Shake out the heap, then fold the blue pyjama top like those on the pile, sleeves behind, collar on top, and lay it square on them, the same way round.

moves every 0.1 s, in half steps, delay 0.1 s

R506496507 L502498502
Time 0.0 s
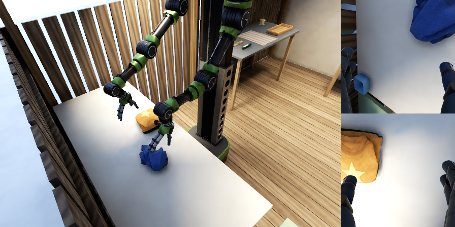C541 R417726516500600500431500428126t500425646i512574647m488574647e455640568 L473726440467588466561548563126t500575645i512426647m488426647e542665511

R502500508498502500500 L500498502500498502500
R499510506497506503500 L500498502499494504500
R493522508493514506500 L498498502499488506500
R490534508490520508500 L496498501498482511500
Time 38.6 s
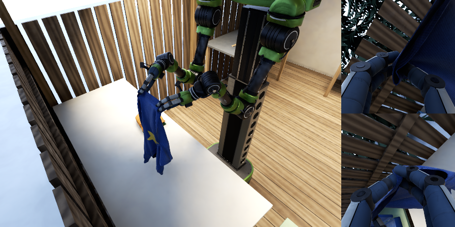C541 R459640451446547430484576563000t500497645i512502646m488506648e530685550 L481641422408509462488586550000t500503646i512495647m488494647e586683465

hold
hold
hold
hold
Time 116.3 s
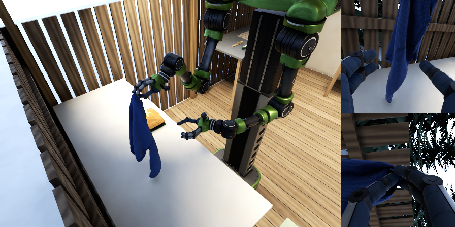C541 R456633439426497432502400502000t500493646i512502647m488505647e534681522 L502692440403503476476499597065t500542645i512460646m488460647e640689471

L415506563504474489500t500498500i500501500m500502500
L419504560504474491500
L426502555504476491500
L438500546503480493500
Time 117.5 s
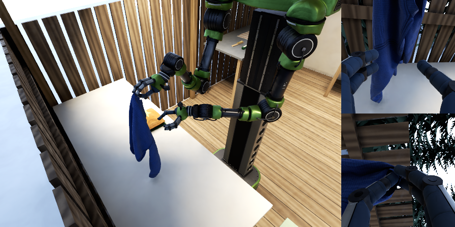C541 R456633439426497432502400502000t500493646i512502647m488505647e535681522 L480694455412514454454500589059t500538645i512462646m488462647e623690465

L485498497502494498500t500488500i500512500m500512500
L470498494503490495500t500488500m500512500
L457498491503486495500t500497500i500502500m500502500
L446496487505482493500t500490497i500508498m500509498
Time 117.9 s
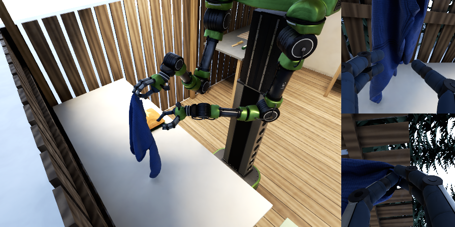C541 R456633439426497432502400502000t500493646i512502647m488505647e534681522 L477694454414516452451500587039t500528646i512472647m488472647e621689465

L440496486507480492500t500497499i500502499m500503499
L440496486506478490500t500489497i500509498m500509498
L444496488507480492500t500502501i500501501m500500501
L453494490505484493500t500497500i500502500m500503500
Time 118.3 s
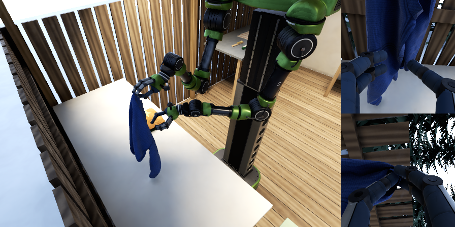C541 R455633439426497432502400502000t500493646i512502647m488505647e534681522 L468694452420521443442500581027t500521643i512477645m488477645e610688466

L465494491503486495500t500505502i500498501m500498501
L480496494i500499501
L491498498
hold
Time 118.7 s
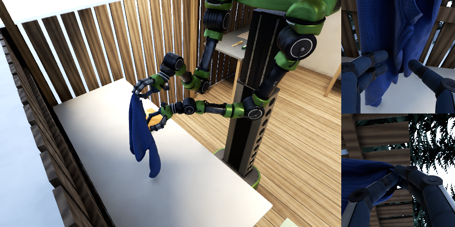C541 R455633439426497432502400502000t500493646i512502647m488505647e535681522 L462694450425524438436500577032t500525645i512476646m488476646e602686467

hold
hold
L497500497
L492502491
L482504483
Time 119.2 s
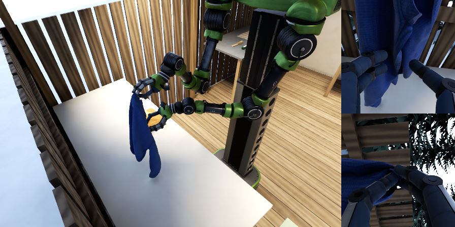C541 R455633439426497432502400502000t500493646i512502647m488505647e535681522 L461694450425524438436500577033t500526645i512476647m488476646e601686467

L475508479
L470508474
L470508474
L475508477
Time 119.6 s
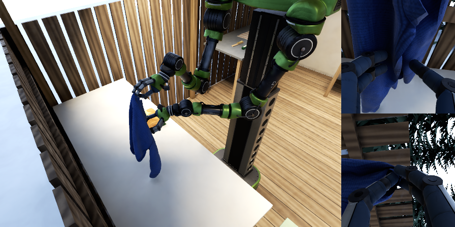C541 R455633439426497432502400502000t500493646i512502647m488505647e535681522 L457695447425524438436500577033t500526645i512476647m488476646e597685466

L480504482
L489502488
hold
hold
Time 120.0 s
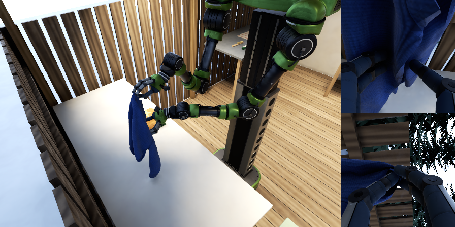C541 R455633439426497432502400502000t500493646i512502647m488505647e535681522 L454697444425524438436500577033t500526645i512476647m488476646e593683465

hold
L502498502
hold
hold
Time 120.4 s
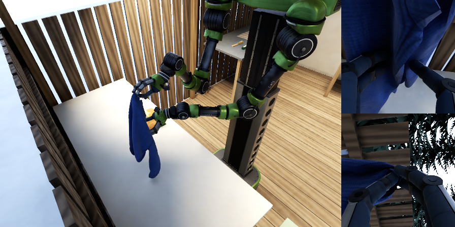C541 R455633439426497432502400502000t500493646i512502647m488505647e535681522 L454697443425524438436500577033t500526645i512476647m488476646e593683465

hold
hold
hold
Lt500496500i500504500m500504500
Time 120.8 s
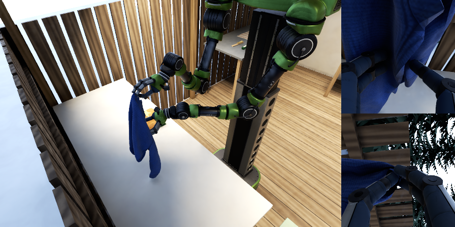C541 R455633439426497432502400502000t500493646i512502647m488505647e535681522 L453697443425524438436500577033t500526645i512476647m488476646e593683465

Lt500495500i500505500m500505500
Li500505500
Lt500495500i500505500m500505500
Lt500495500i500505500m500505500
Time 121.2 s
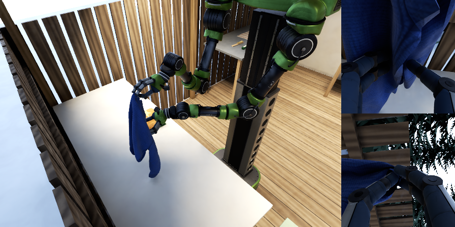C541 R455633439426497432502400502000t500493646i512502647m488505647e535681522 L454697443425524438436500577024t500521645i512480647m488480646e593683465

Lt500495500i500505500m500505500
Lt500495500i500505500m500505500
Lt500495500i500505500m500505500
Lt500495500i500505500m500505500
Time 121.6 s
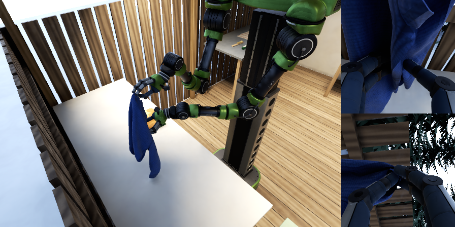C541 R455633439426497432502400502000t500493646i512502647m488505647e535681522 L454697443425524438436500577012t500515645i512486647m488486647e593683465

Lt500495500i500505500m500505500
Lt500495500i500505500m500505500
Lt500495500i500506500m500505500
Lt500495500i500506500m500505500
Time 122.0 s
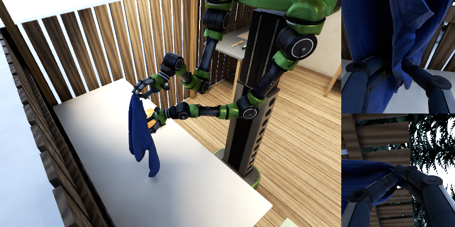C541 R455633439426497432502400502000t500493646i512502647m488505647e535681522 L454697443425524438436500577001t500510646i512491647m488491647e593683465

Lt500494500i500506500m500506500
Lt500495499i500508499m500507499
Lt500496498i500505498m500503498
Lt500486493i500513494m500511495
Lt500477488i500519490m500517491
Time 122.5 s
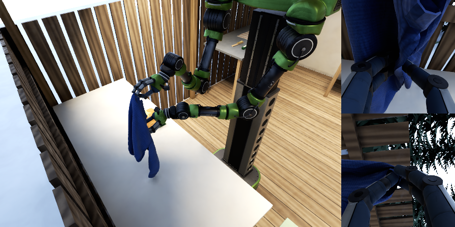C541 R455633439426497432502400502000t500493646i512502647m488505647e535681522 L454697443425524438436500577000t500509647i512493649m488494648e593683465

Lt500472484i500523488m500522489
Li500523488m500521489
hold
hold
